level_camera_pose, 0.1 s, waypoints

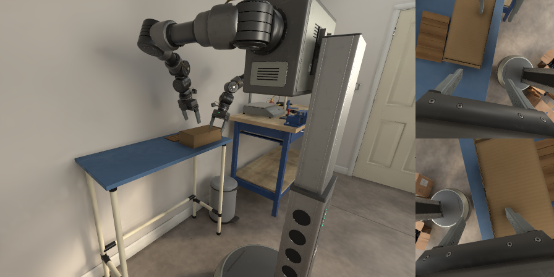R 65 336 1231, -30 90 -31, -73 -1 69, 90. L -79 244 1079, 24 94 25, 73 0 -68, 95. Base. Camera 431, 1 31 95, 100 -3 0
R516584558470590469427499569090 L480561520524594525573500432095 B500500500

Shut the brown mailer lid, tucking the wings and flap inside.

R516582558471590468426500568090 L480561520523594526573501431095
